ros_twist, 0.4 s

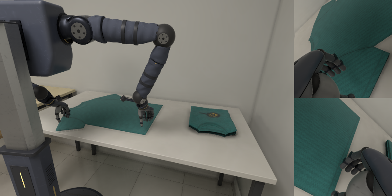R 236 -455 68, 0 -1 -100, 98 -20 0, 50, tips 15 15 125, 21 80 125, 4 80 125, -12 81 122, -28 83 109. L 222 48 68, 0 0 -100, -98 20 0, 52, tips 15 -13 124, 21 -80 126, 4 -80 125, -12 -81 122, -28 -83 109. Base. Camera -639 -564 539, 94 10 -34, 11 -99 1

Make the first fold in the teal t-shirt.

right_twist: {linear: {x: 0.000, y: 0.001, z: -0.018}, angular: {x: 0.00, y: 0.00, z: 0.01}}
right_gripper: {position: 0.052}
right_thumb: {thumb_x: 0.000, thumb_y: -0.004, thumb_z: 0.000}
right_index: {index_x: 0.000, index_y: 0.000, index_z: 0.000}
right_middle: {middle_x: 0.000, middle_y: 0.000, middle_z: 0.000}
right_ring: {ring_x: 0.000, ring_y: 0.000, ring_z: 0.000}
right_little: {little_x: 0.000, little_y: 0.000, little_z: 0.000}
left_twist: {linear: {x: -0.003, y: 0.000, z: -0.017}, angular: {x: 0.00, y: 0.00, z: 0.00}}
left_gripper: {position: 0.052}
left_thumb: {thumb_x: 0.000, thumb_y: 0.000, thumb_z: 0.000}
left_index: {index_x: 0.000, index_y: 0.000, index_z: 0.000}
left_middle: {middle_x: 0.000, middle_y: 0.000, middle_z: 0.000}
left_ring: {ring_x: 0.000, ring_y: 0.000, ring_z: 0.000}
left_little: {little_x: 0.000, little_y: 0.000, little_z: 0.000}
cmd_vel: {linear: {x: 0.000, y: 0.000}, angular: {z: 0.000}}
